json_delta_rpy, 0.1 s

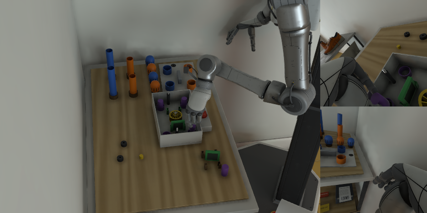R 274 -204 900, 5 33 -94, 99 -11 1, 104, tips 9 -10 133, 25 112 135, 7 113 135, -11 113 131. L 312 359 892, 1 0 -100, 2 -100 0, 11, tips 15 -29 134, 18 -64 136, 7 -48 68, -11 -47 60. Base. Camera -49 1509 2079, 29 -68 -68, -92 -39 -1

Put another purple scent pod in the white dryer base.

{"left": {"position": {"x": -0.3, "y": -0.1, "z": -3.0}, "grip": 0.00}}
